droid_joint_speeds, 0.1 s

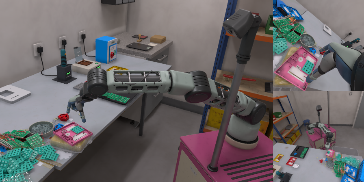R joints -103 60 -41 37 7 64 54, 312 837 113, -3 5 -100, 83 55 0, 61, tips 13 -11 103, 13 89 104, 5 36 62, -9 34 55, -19 34 49. Camera -606 928 688, 84 -33 -44, -33 -94 7

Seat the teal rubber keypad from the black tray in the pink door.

[-0.04, 0.04, -0.03, 0.07, -0.05, -0.05, 0.01, 0.35, -0.004, 0.075, 0.011, -0.010, -0.101, -0.014, 0.000, 0.000, 0.000, 0.000, 0.000, 0.000, 0.008, -0.011, 0.013]
